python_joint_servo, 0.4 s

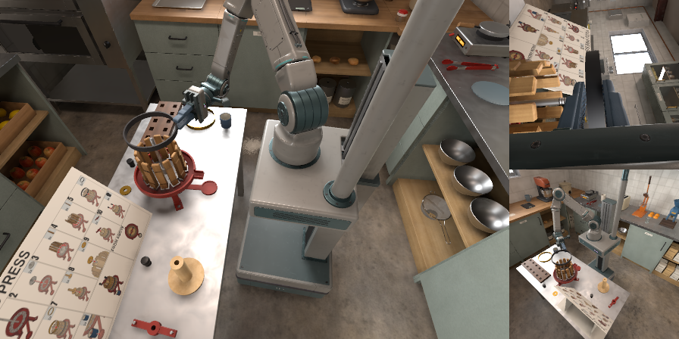R joints 60 49 30 131 65 71 103, 430 13 291, 30 95 -1, 1 1 100, 18. Torso joints 599. Base. Camera 101 567 840, 9 -60 -80, -99 -17 1
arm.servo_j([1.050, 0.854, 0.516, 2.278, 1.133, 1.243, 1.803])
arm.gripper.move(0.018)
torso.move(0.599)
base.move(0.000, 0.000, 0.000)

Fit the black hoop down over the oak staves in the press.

arm.servo_j([0.998, 1.073, 0.460, 2.203, 1.114, 1.172, 1.672])
arm.gripper.move(0.000)
torso.move(0.600)
base.move(0.000, 0.000, -0.001)
